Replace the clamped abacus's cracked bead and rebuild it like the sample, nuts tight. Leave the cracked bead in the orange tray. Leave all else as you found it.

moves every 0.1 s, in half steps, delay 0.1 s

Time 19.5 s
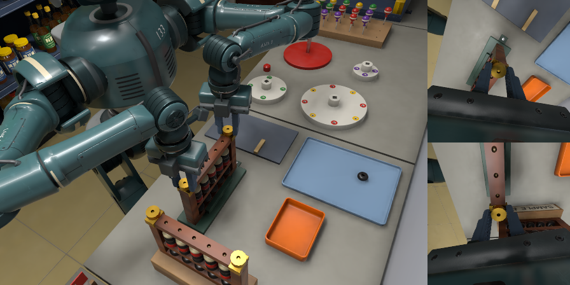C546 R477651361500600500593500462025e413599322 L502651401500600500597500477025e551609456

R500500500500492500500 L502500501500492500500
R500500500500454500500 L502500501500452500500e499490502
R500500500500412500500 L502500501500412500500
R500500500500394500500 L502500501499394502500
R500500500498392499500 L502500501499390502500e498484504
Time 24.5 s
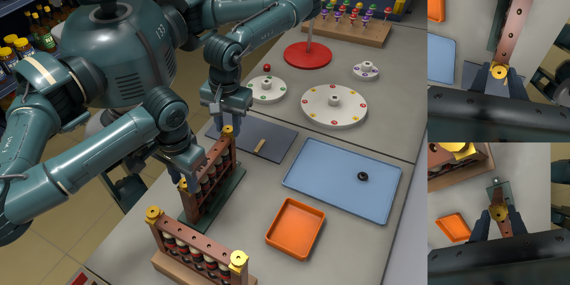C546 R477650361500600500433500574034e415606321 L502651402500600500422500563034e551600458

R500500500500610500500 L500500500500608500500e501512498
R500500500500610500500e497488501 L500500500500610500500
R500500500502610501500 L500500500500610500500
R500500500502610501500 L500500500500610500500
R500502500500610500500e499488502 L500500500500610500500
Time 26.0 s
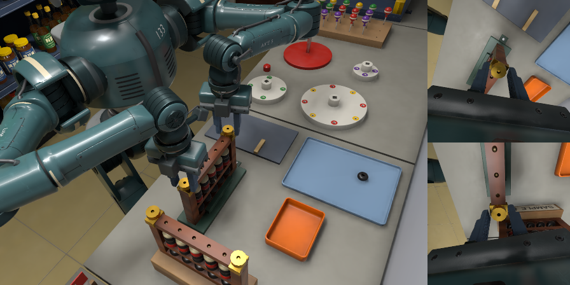C546 R477650361500600500592500462034e413599322 L502651402500600500597500477034e552609456

R500500500500500500478 L500500500500498500478
hold
hold
hold
R500500500500492500500 L501500498500492500500
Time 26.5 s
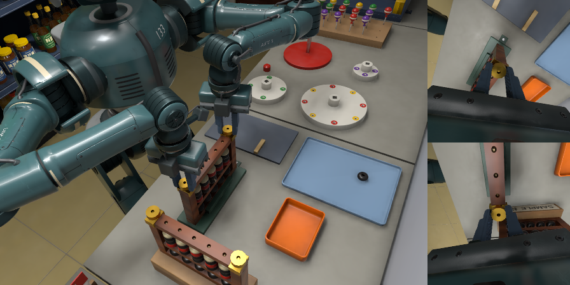C546 R477650361500600500592500462024e413599322 L502651402500600500598500478024e552609456

R500500500500452500500 L501500498500454500500
R500500500500412500500 L501500498500412500500
R500500500498394499500 L501500498500394500500
R500500500498390499500 L501500498500390500500e500482504
R500500500498390499500 L501500498500388500500
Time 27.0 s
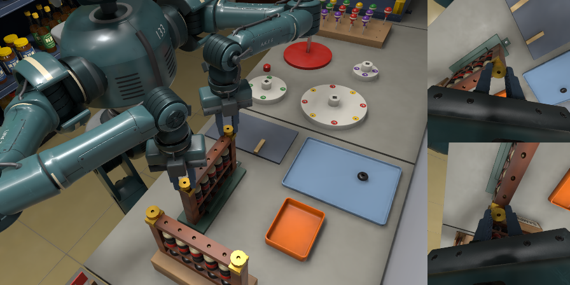C546 R477650361500600500593500537024e414602322 L502651402500600500586500551024e551606456

R500500500498390499500 L501500498500388500500
R500500500498390499500e501506498 L501500498500390500500
R500500500498390499500 L501500498499390502500
R500500500498390499500 L501500498499388502500
R500500500498390499500 L501500498500388500500e498482504
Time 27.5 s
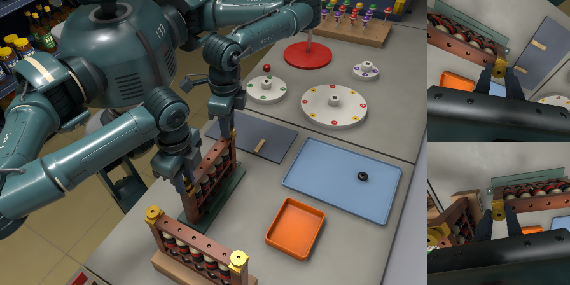C546 R477650361500600500525500597024e415605321 L502651402500600500510500600024e551603457

R500500500498392499500 L501500498498390499500
R500500500499390497500e496506498 L501500498498388499500
R500500500499390497500 L501500498498388499500
R500500500498390499500 L501500498498390499500
R500500500498390499500 L501500498498390499500e498480505
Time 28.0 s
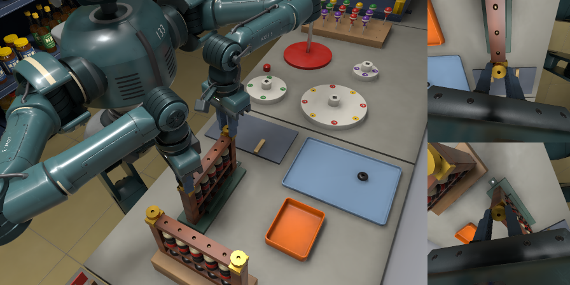C546 R477650361500600500422500562024e415607321 L502651402500600500413500549024e551599458

R500500500498390499500 L501500498498390499500
R500500500498390499500e502502501 L501500498498390499500
R500500500499390497500 L501500498498390499500e495478502
R500500500499390497500 L501500498498388499500
R500500500499390497500 L501500498498390499500
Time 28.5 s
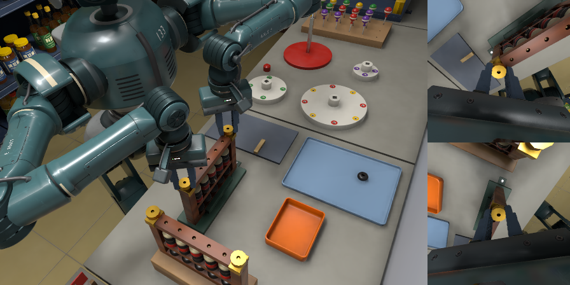C546 R477650361499600500404500473024e415609321 L502651402500600501409500459024e550594459

R500500500499390497500 L501500498498390499500e494478504
R500500500499392497500 L501500498498390499500
R500500500500392500500 L501500498498390499500
R500500500500390500500 L501500498500390500500e492476503
R500500500498390499500 L501500498500390500500
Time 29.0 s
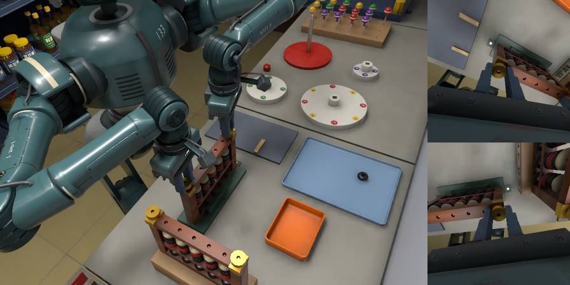C546 R477650361500600500475500403024e416612321 L502651402500600500491500400024e548588460

R500500500498398499500 L501500498498398499500
R500500500500436500500 L503502499500438500500
L503502499500478500500
hold
R500500500500500500500
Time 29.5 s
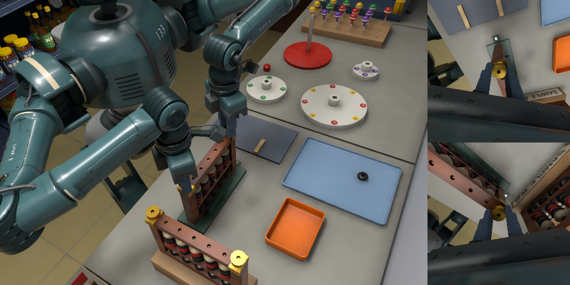C546 R477650361500600500534500406024e416613321 L502651402499600500549501413024e547585460

R500500500500500500510 L501500498498500499510
R500498500
L500500500500502500500
R500498500
R500500500500508500500 L500500500500508500500
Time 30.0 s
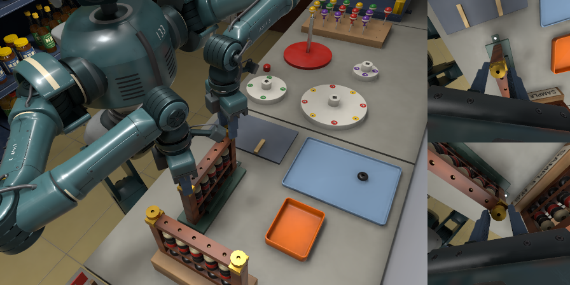C546 R477650361500600500534500406034e416613321 L502651401500600500549500413034e547585460

R500500500500546500500 L500500500501546498500
R500500500500588500500e496488500 L499500502501588498500e506514496
R500500500500606500500 L500500500500606500500
R500500500500608500500 L500500500500610500500
R500500500502610501500 L500500500502610501500e504520495
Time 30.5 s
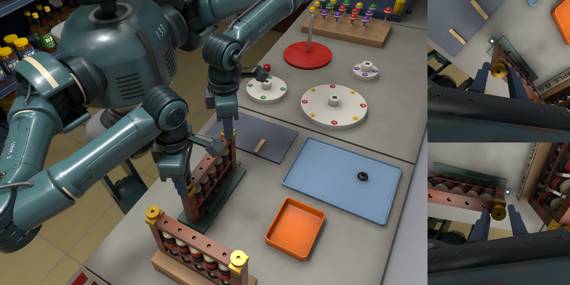C546 R477650361500600500459500409034e416611321 L502651402500600500474500403034e549590460

R500500500502610501500 L500500500501610498500
R500500500500610500500e497486501 L500500500500610500500
R500500500500610500500 L500502500500608500500e505518498
R500500500502610501500 L500500500500608500500
R500500500503608499500 L500500500501610498500
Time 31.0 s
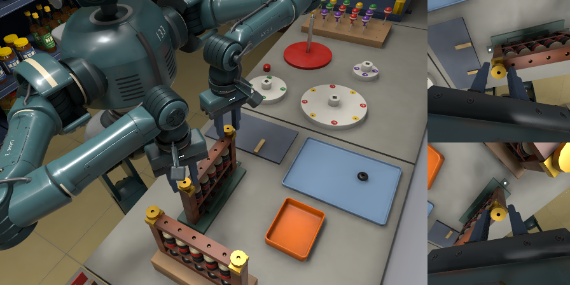C546 R477650361500600500402500480034e415608321 L502651401500600500407500464034e550595459

R500502500500608500500 L500500500501610498500
R500500500500610500500 L500500500500610500500e503514499
R500500500502610501500 L500500500500610500500
R500500500502608501500 L500500500500608500500
R500500500500610500500 L500500500500610500500
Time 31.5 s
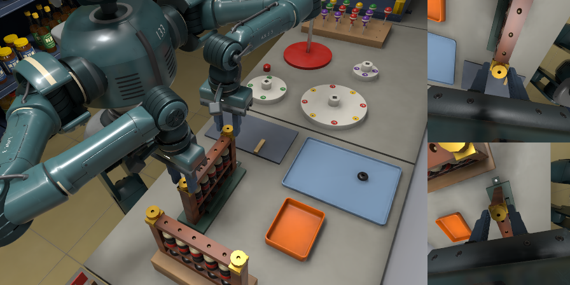C546 R477650361500600500433500574034e415607321 L502651402500600500422500563034e551600458

R500500500500610500500e497484501 L500502500501610498500e503512499
R500500500500608500500 L500500500501610498500
R500500500502610501500 L500500500500610500500
R500502500502610501500 L500500500500608500500
R500500500500610500500 L500500500500608500500e501510498
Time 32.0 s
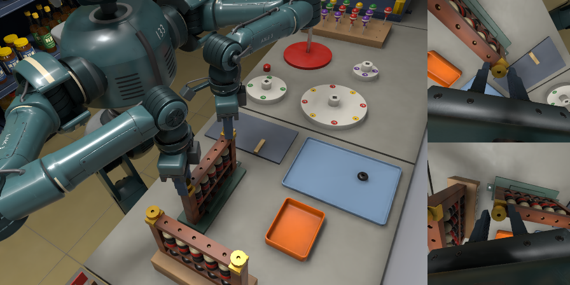C546 R477650361500600500531500595034e414604322 L502651401500600500515500599034e551605457

R500500500500610500500 L500500500500610500500
R500500500500610500500e497486501 L500500500498610499500
R500500500502610501500 L500502500498610499500
R500500500502608501500 L500500500501610498500
R500500500500608500500e498484504 L500500500501610498500e500508496
